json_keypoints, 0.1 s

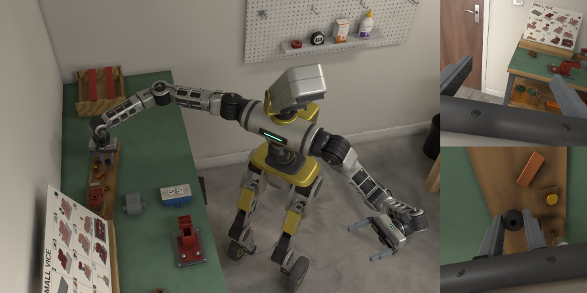R 388 -637 47, -1 0 -100, 62 -78 0, 27. L 326 445 250, 82 -57 -7, -58 -81 -5, 110. Base. Camera 1241 494 1497, -59 -38 -71, -55 84 0
{"right": {"points": [388.6, -636.6, 167.2, 373.3, -618.4, 47.3, 402.5, -655.0, 47.2]}, "left": {"points": [228.5, 513.8, 258.7, 288.8, 391.9, 247.4, 363.9, 497.8, 253.3]}, "base": [0.0, 0.0, 0.000]}

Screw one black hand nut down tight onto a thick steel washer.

{"right": {"points": [401.9, -597.2, 195.2, 394.8, -589.7, 75.3, 407.7, -605.0, 75.2]}, "left": {"points": [228.6, 514.1, 258.8, 288.9, 392.2, 247.5, 364.0, 498.1, 253.3]}, "base": [0.0, 0.1, 0.000]}
